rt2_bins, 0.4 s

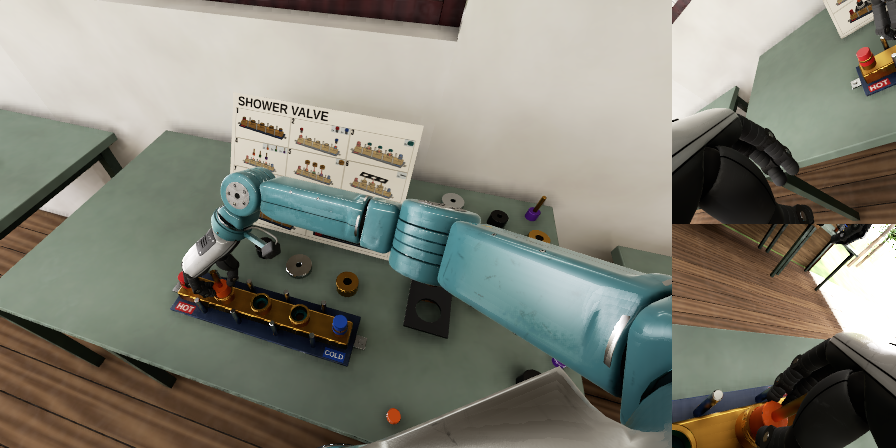R 468 89 80, 0 0 -100, -8 100 0, 21, tips 15 27 124, 24 63 125, 6 63 125. L 345 393 180, 0 0 -100, -99 15 0, 29, tips 15 -25 124, 24 -69 125, 7 -69 126. Base. Head -19 50. Camera 110 -24 622, 61 -20 -77, -32 -95 0

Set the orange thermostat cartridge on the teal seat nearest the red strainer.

0 128 128 126 128 128 128 239 128 128 128 128 128 128 128 128 128 128 128 128 128 128 128 177 128 128 128 128 128 128 128 128 128 128 128 128 128 128
